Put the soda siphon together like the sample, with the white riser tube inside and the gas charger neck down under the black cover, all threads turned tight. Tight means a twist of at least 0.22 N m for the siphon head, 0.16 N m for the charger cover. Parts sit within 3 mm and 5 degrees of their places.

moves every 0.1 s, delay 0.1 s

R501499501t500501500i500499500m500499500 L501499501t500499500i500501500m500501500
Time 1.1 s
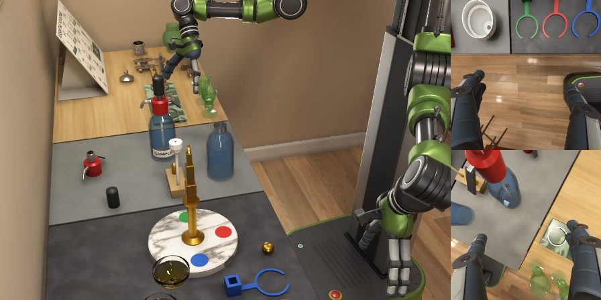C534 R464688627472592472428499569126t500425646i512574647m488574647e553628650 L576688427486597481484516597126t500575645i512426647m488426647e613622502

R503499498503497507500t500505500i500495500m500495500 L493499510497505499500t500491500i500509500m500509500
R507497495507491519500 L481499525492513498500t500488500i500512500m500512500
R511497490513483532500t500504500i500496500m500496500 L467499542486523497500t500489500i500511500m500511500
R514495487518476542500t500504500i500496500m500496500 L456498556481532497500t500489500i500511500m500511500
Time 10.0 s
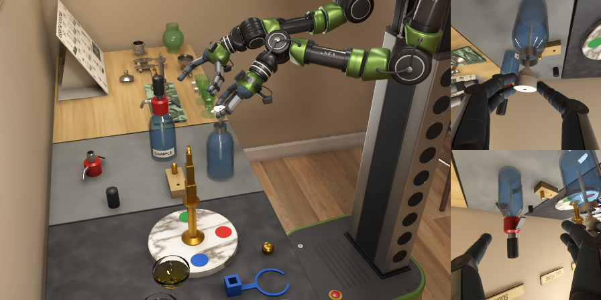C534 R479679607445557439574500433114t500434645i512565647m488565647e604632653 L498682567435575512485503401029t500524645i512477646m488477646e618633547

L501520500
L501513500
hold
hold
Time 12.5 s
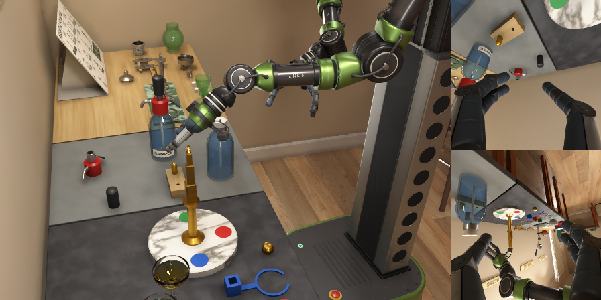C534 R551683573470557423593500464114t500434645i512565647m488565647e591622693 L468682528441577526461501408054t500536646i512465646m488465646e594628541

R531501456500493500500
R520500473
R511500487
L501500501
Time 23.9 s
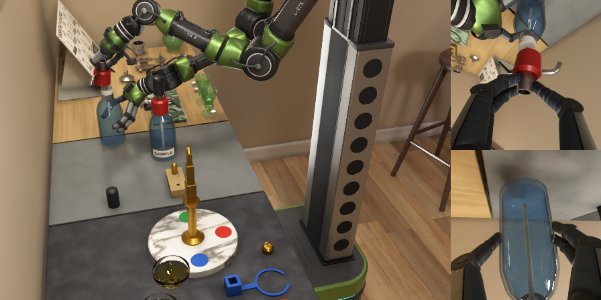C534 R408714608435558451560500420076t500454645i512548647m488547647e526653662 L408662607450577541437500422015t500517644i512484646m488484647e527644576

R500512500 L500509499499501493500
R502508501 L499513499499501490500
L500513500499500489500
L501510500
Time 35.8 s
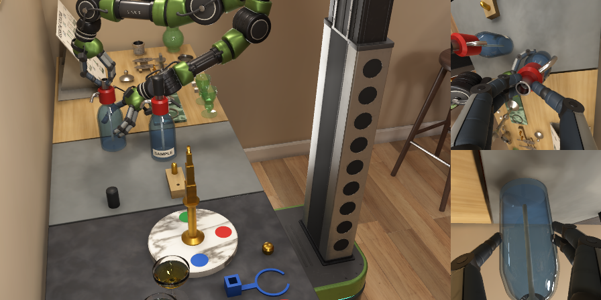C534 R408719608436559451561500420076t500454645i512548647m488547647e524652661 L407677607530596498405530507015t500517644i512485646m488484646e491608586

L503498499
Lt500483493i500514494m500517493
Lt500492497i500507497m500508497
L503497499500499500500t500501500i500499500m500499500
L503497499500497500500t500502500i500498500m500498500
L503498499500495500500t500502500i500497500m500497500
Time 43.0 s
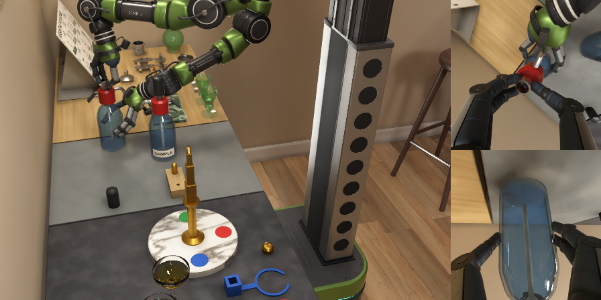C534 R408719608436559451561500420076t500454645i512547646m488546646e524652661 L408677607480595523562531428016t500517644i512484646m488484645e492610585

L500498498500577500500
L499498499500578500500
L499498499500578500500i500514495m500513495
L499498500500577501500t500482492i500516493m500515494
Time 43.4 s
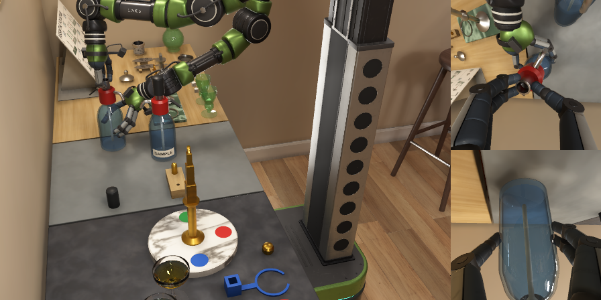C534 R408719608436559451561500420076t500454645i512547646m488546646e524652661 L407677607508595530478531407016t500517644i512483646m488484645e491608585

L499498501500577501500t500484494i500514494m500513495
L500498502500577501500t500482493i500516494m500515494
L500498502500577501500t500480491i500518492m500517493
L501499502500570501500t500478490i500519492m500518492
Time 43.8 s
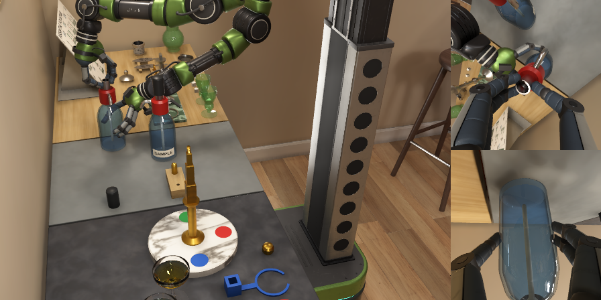C534 R408719608436559451561500420076t500454645i512547646m488546646e524652661 L407678607526595517422531446015t500517644i512484646m488484645e490607585

L501499502501561501500
L501498502501543501500
L502498501
L503498500501511500500
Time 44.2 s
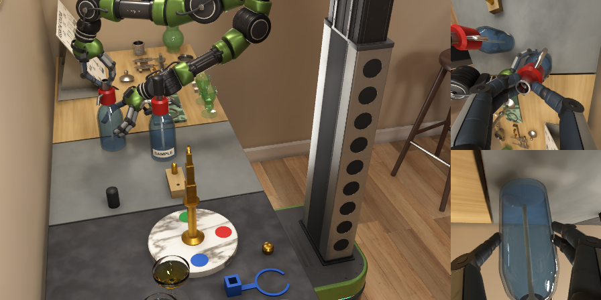C534 R408719608436559451561501420076t500454645i512547646m488546646e524652661 L407678608530595499405530502015t500516644i512484646m488484645e490607586

Lt500485494i500514495m500513495
Lt500483493i500516494m500515494
L503498499t500480491i500518492m500517493
Lt500478490i500519492m500518492
Lt500480491i500517493m500517493
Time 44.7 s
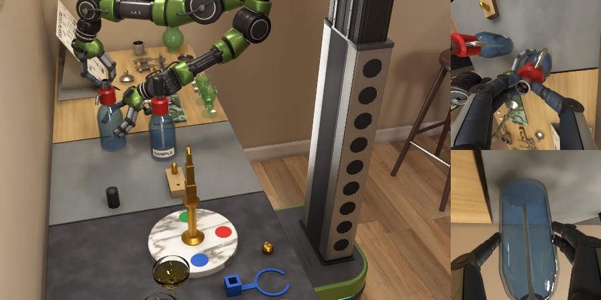C534 R408719608436559451561500420076t500454645i512547646m488546646e524652661 L407678608530595498405530508015t500516644i512484646m488484645e491607586

Lt500491496i500508497m500508497
L503498499500499500500t500501500i500499500m500499500
L503498499500497500500t500502500i500498500m500498500
L503498499500495500500t500502500i500497500m500497500
L503498498500484500500t500503500i500496500m500496500
L503499498500470500500t500507500i500491500m500492500
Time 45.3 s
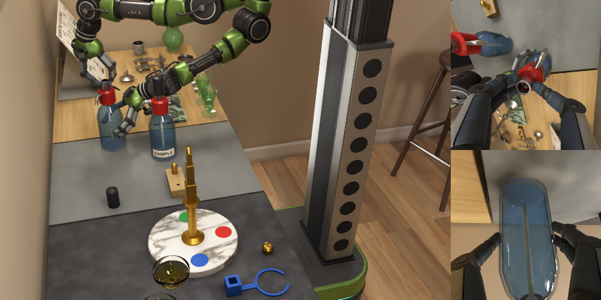C534 R408719608436559451561500421076t500454645i512547646m488546646e524652661 L407678608530595498405530505021t500520644i512482646m488482645e491607586

L504499497500452500500t500509501m500493501
L504499496500439500500t500506501m500494501
L504499496500431500500
L504499496500427500500
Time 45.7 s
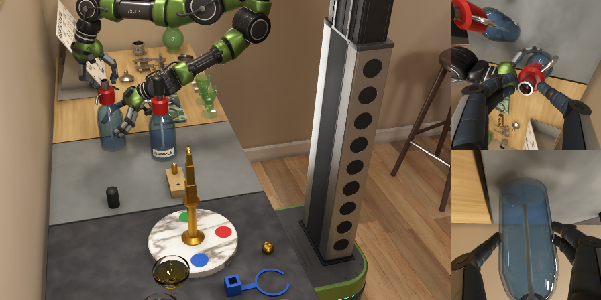C534 R408719608436559451561500421076t500454645i512547646m488546646e524652661 L407678607528595511411530466036t500528645i512474646m488475646e491608585

L505499497499425500500
L505498497499425500500
L505498498499425500500
L505498498499425500500
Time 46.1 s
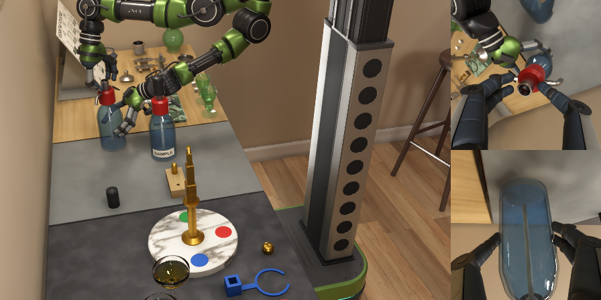C534 R408719608436559451561500421076t500454645i512547646m488546646e524652661 L408678607512595528462531413038t500528645i512473646m488473646e491609585

L505498499499425500500
L506499500499425500500
L506499501499425500500
L506499501500425500500
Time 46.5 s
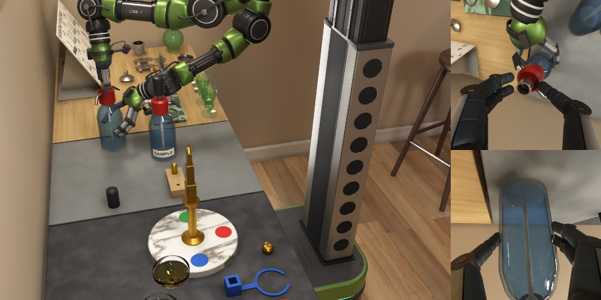C534 R408719608436559451561500421076t500454645i512547646m488546646e524652661 L408678607488595528538531413038t500528645i512473646m488473646e492610585

L505498501500425499500
L504499501500425499500
L503498502500425499500
L503499502500425499500
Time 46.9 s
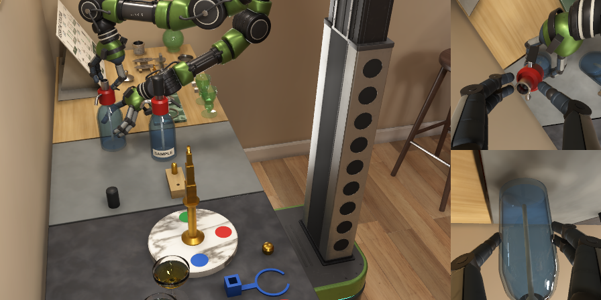C534 R408719608436559451561500421076t500454645i512547646m488546646e524652661 L408678608471595510590531468038t500528645i512473646m488473646e492610585

L502498502500424500500
L502499502500424500500
L501498502501424500500
L501499502501425500500
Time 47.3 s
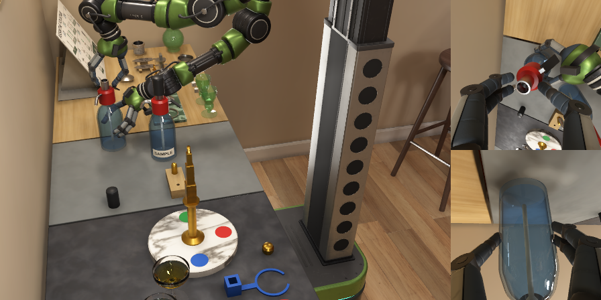C534 R408719608436559451561500421076t500454645i512547646m488546646e524652661 L408678608473595486585531543038t500528645i512473646m488473646e492610586

L500498501501425500500
L500499501501425500500
L500498501501433500500
L500499500501444500500
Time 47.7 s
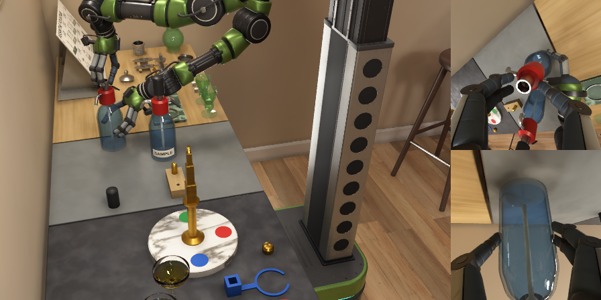C534 R408719608436559451561500421076t500454645i512547646m488546646e524652661 L408678608495595470517531594038t500528645i512473646m488473646e491608586

L501499500501462500500
hold
hold
hold
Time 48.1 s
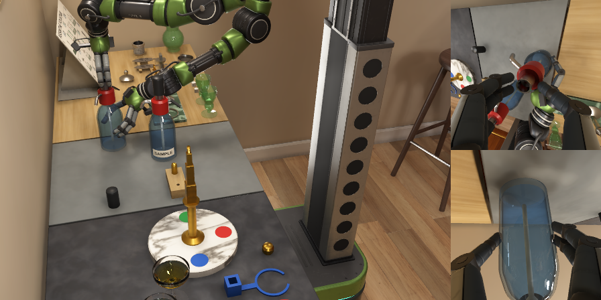C534 R408719608436559451561500421076t500454645i512547646m488546646e524652661 L408678609507595471479530593038t500528645i512473646m488473646e491608586

hold
hold
Lt500495500i500505500m500505500
Lt500489500i500511500m500511500
Lt500489500i500511500m500511500
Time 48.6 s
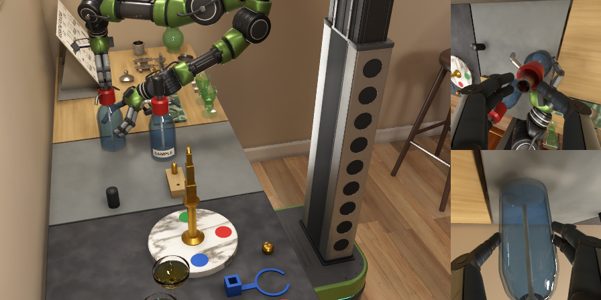C534 R408719608436559451561500421076t500454645i512547646m488546646e524652661 L408678609507596471477530593036t500527645i512474646m488474646e491608586

Lt500497499i500502499m500503499
Lt500489496i500509497m500509497
Lt500480491i500516494m500515494
L502498499500504500500t500476488i500520492m500518493
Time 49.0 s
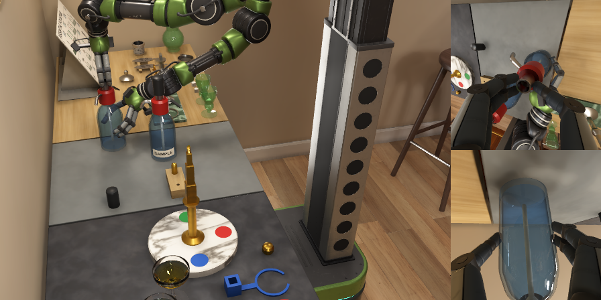C534 R408719608436559451561500421076t500454645i512547646m488546646e524652661 L408678609507595471477530593019t500519644i512481646m488483645e491608586

L503498499500516500500t500478489m500515494
L504498499500532500500t500480490i500520492
L505498499500550501500t500479490i500522491m500515493
L506498499500563501500t500482492i500519493m500513495
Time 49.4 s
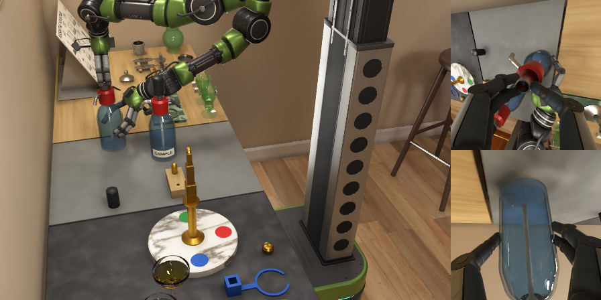C534 R408719608436559451561500420076t500454645i512547646m488546646e524652661 L408678609504595471490530595014t500516643i512482646m488486645e491608586

L507498498500571500500t500486495i500516495m500509497
L506498498500574500500
L505498497500576500500i500517494m500510496
L505498497500576500500t500483493i500517493m500511495
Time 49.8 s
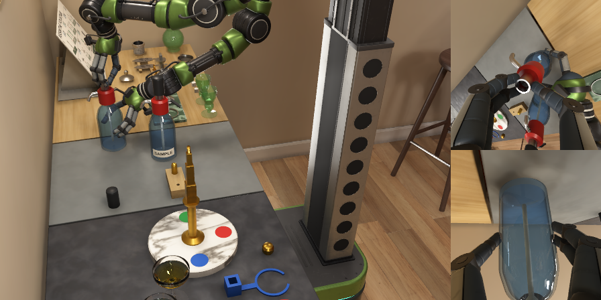C534 R408719608436559451561500420076t500454645i512547646m488546646e524652661 L408678608483595475554530579015t500516644i512482646m488486645e492610586

L504498497500576499500
L504498497500576499500t500481492i500519492m500513495
L503498497500576499500t500479490i500521491m500515494
L503498497500576500500
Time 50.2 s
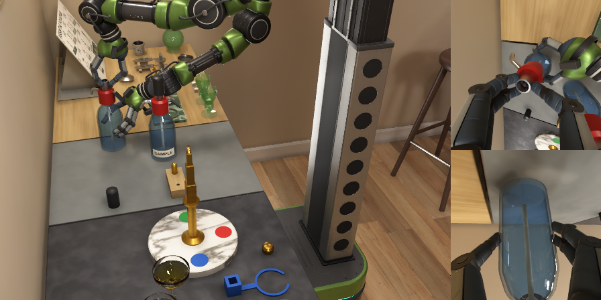C534 R408719608436559451561500420076t500454645i512547646m488546646e524652661 L408678607470595499595530504014t500516644i512482646m488487645e492610585

L502498497500576500500m500514494
L502499497500577500500
L501499497499577500500
L500499497499577500500
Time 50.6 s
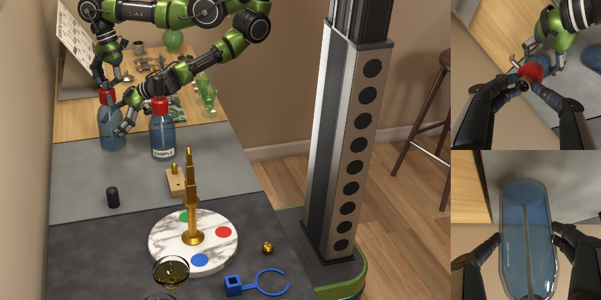C534 R408719608436559451561500420076t500454645i512547646m488546646e524652661 L408678607476595520574531440014t500516643i512482646m488487645e492610585

L500499498499576500500
L499499499500576500500
L499499500500576500500
L499499500500577501500
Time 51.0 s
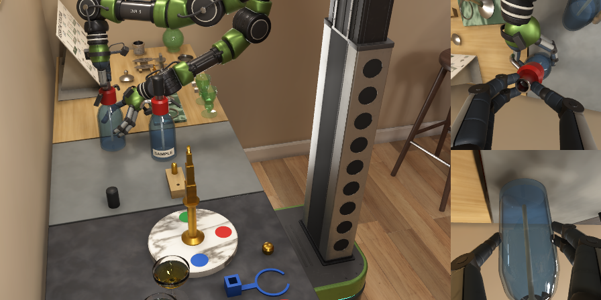C534 R408719608436559451561500420076t500454645i512547646m488546646e524652661 L408678607498595530506530405014t500516643i512482646m488487645e491608585

L499499501500577501500
L499499501500577501500
L500499502501576501500
L500499502501573501500
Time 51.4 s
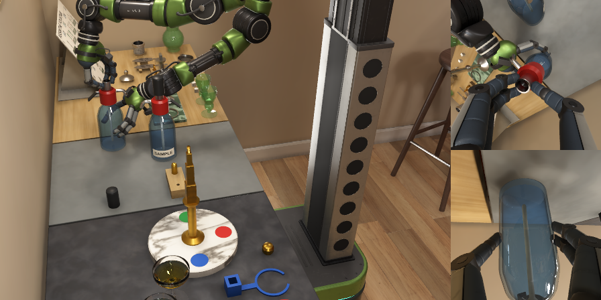C534 R408719608435559451561501420076t500454645i512547646m488546646e524652661 L407678607522595521434530431014t500516643i512482646m488487645e490607586

L501499503501565501500t500480491i500522490
L501499502501552501500
L502499502501534500500
hold
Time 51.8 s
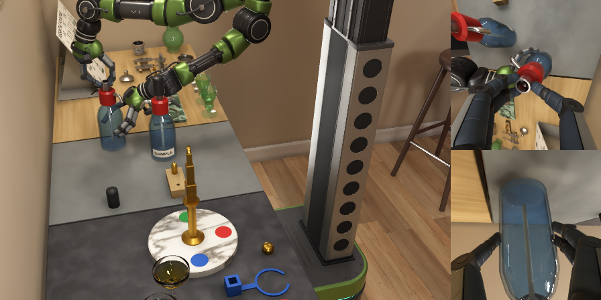C534 R408719608435559452561501420076t500454645i512547646m488546646e524652661 L407678608530595501405530493014t500516643i512482646m488487645e490607586

hold
hold
L503498499501500500500
hold
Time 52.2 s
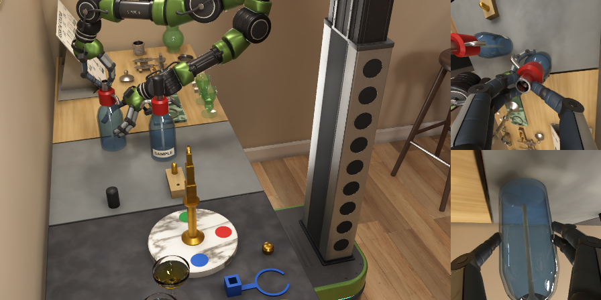C534 R408719608435559452561501420076t500454645i512547646m488546646e524652661 L407678608530595497405530508014t500516643i512482646m488487645e490607586

hold
hold
Lt500487495i500515494m500510496
L504499500501498499500t500497499i500504499m500502499
L504499500501496499500t500501500i500499500m500499500
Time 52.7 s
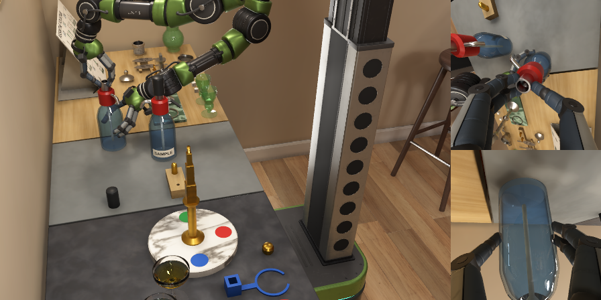C534 R408719608435559452561501420076t500454645i512547646m488546646e524652661 L406678608529596497405529508014t500516644i512482646m488487645e490607586

L504499499500492499500t500502500i500497500m500498500
L504499498500479500500t500502500i500496500m500497500
L504499497500463500500t500505500i500495500m500493500
L504499496500445500500t500516501i500487500m500481501
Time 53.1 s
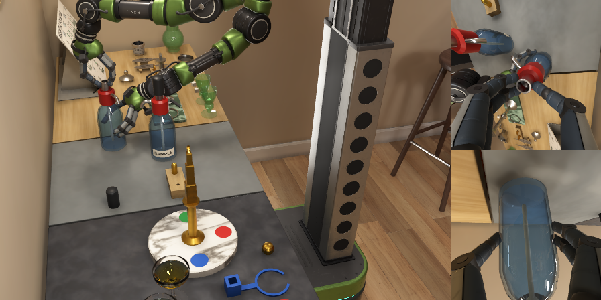C534 R408719609436559451561501421076t500454645i512547646m488546646e524652661 L407678608530595501405530496022t500520644i512479646m488484645e490607586

L504499496500433500500t500528500i500480500m500473501
L504498496500426500500t500523501i500480500m500477501
L505498497500423500500t500512500
L505498497499421501500
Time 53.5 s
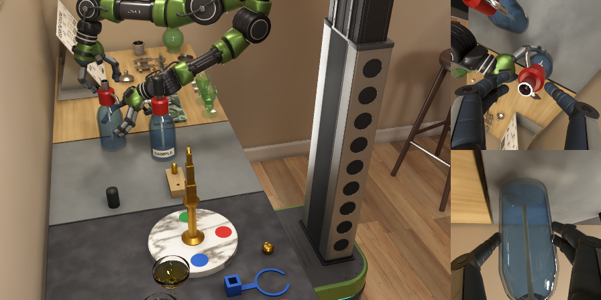C534 R408719608436559451561500421076t500454645i512547646m488546646e524652661 L407678607523595521430531435069t500545645i512459647m488459647e491608585

L506499498499421500500
L506499498499421500500
L505498499499421500500
L506498500499421500500
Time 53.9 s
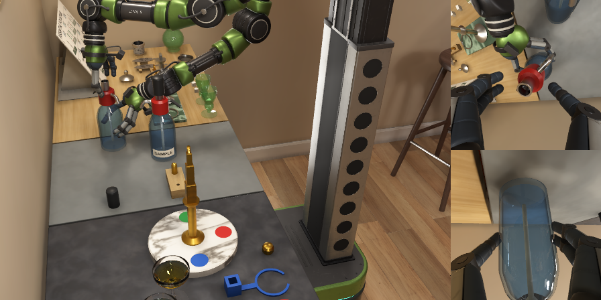C534 R408719608436559451561500421076t500454645i512547646m488546646e524652661 L408678607502595531493531405073t500546645i512456646m488456647e492610585

L506499501500421500500
L506499501500421500500
L505499501501421501500
L504498501501421502500
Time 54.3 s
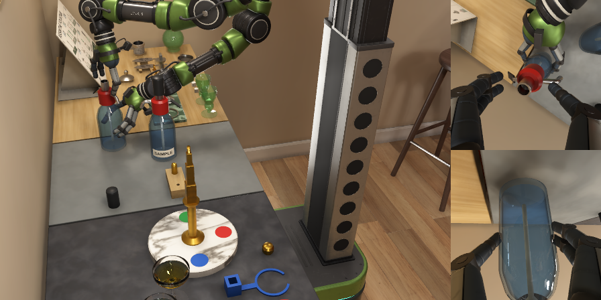C534 R408719608436559451561500421076t500454645i512547646m488546646e524652661 L408678608478595522568531433073t500546645i512455646m488455647e493611585

L504499502501422503500
L503498502500422504500
L503499502500423504500
L502501502499433503500
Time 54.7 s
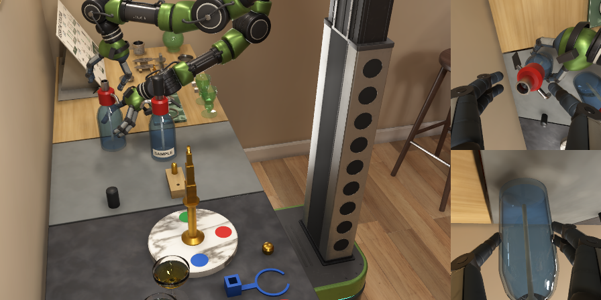C534 R408719608436559451561500421076t500454645i512547646m488546646e524652661 L408678608466594497594534507073t500546645i512455646m488455647e495614585

L502504502499446502500
L502513501500466501500
L502521500500482501500
L503527499
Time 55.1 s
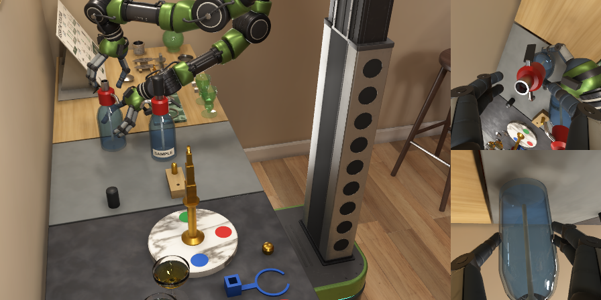C534 R408719608436559451561500421076t500454645i512547646m488546646e524652661 L408680608472593475570537561073t500546645i512455646m488455647e495613587

L503526499
L503518499
L502509499
hold
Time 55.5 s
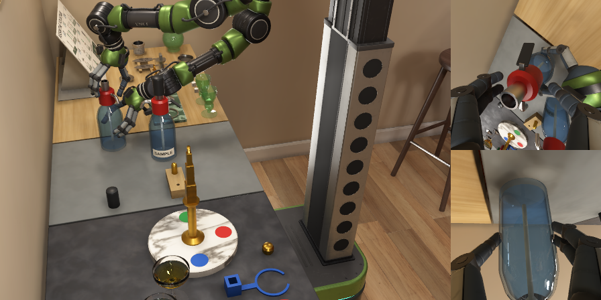C534 R408719608436559451561500421076t500454645i512547646m488546646e524652661 L408688608474593474566537565073t500546645i512455646m488455647e493611587

hold
hold
hold
Lt500491500i500509500m500509500
Lt500487500i500512500m500512500
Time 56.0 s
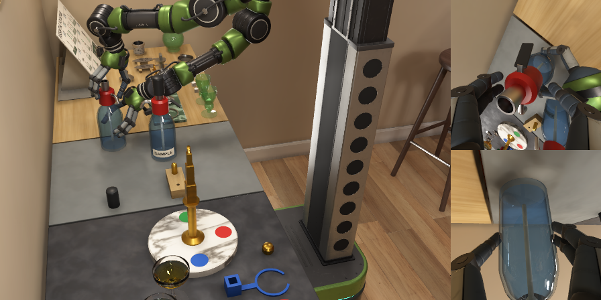C534 R408719608436559451561500421076t500454645i512547646m488546646e524652661 L408689608473593474566537565073t500546645i512456646m488456647e493610588

Lt500488500i500512500m500512500
Lt500499500i500501500m500501500
Lt500495499i500505499m500504499
Lt500484496i500512498m500511498
Lt500474492i500521495m500520495
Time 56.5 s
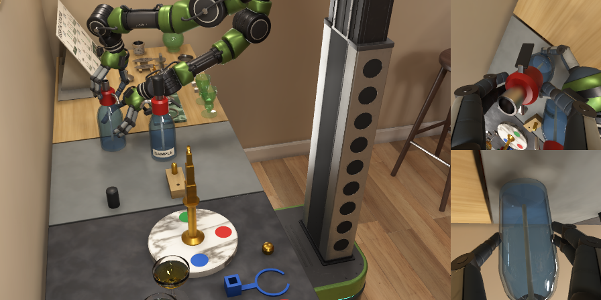C534 R408719608436559451561500421076t500454645i512547646m488546646e524652661 L408689608473593474566537565051t500534645i512465646m488466646e493610587

Lt500475492i500521495m500519495
L503498499500506500500t500473491i500524494m500522494
L503498499500517500500t500474492
L503498498500531501500m500522495
L504498497500545501500i500523494m500521495
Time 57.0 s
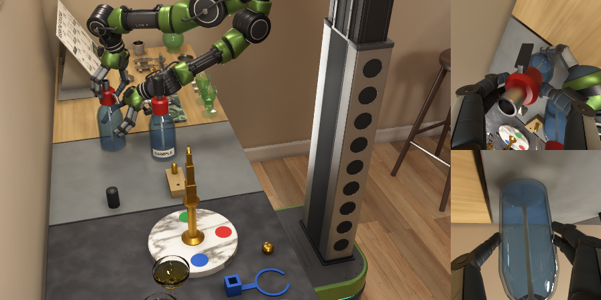C534 R408719608436559451561500420076t500454645i512547646m488546646e524652661 L408689608472593476570537561046t500531644i512467646m488468646e493611587

L504498496500555501500
L503499496500560500500t500475493i500522495m500520495
L502499496500562500500
L502499496500563500500
